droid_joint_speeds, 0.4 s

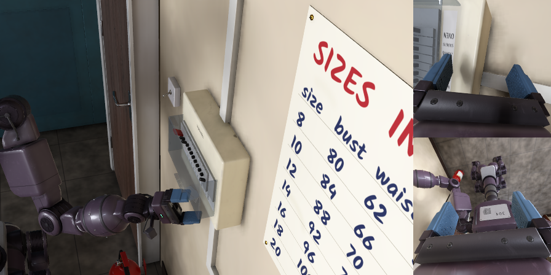R joints 149 39 -107 74 -29 98 -124, 459 22 1574, 0 0 -100, 0 -100 0, 94. L joints 29 11 52 99 -36 -17 96, 537 697 1228, 50 80 32, 0 36 -93, 94. Torso joints 325. Camera 1443 369 2227, -73 29 -61, 33 94 6

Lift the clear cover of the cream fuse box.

[0.01, 0.01, 0.00, 0.01, 0.00, 0.00, 0.01, 0.00, 0.07, -0.09, -0.14, 0.31, 0.02, -0.34, -0.13, 0.00, 0.001]
